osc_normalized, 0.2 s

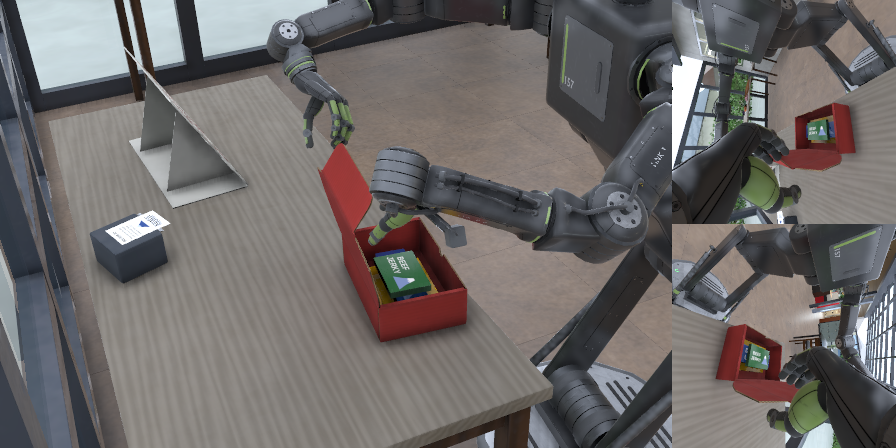R 541 -194 252, 30 47 -83, -83 56 1, 44, tips 15 17 125, 21 76 126, 4 76 125, -12 77 122, -28 79 109. L 540 225 309, 34 -44 -83, 77 64 -3, 44, tips 15 -17 125, 21 -76 125, 4 -76 125, -12 -77 122, -27 -79 109. Base. Camera 824 1212 975, -17 -83 -54, -97 25 -7

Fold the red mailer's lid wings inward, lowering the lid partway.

[0.119, -0.036, -0.029, 0.007, -0.015, 0.027, 0.07, 0.000, 0.000, 0.000, 0.000, 0.000, 0.000, 0.000, 0.000, 0.000, 0.000, 0.000, 0.000, 0.000, 0.000, 0.000, 0.073, -0.087, -0.201, -0.020, -0.038, -0.188, 0.08, 0.000, 0.000, 0.000, 0.000, 0.000, 0.000, 0.000, 0.000, 0.000, 0.000, 0.000, 0.000, 0.000, 0.000, 0.000, 0.000, 0.000, 0.000]
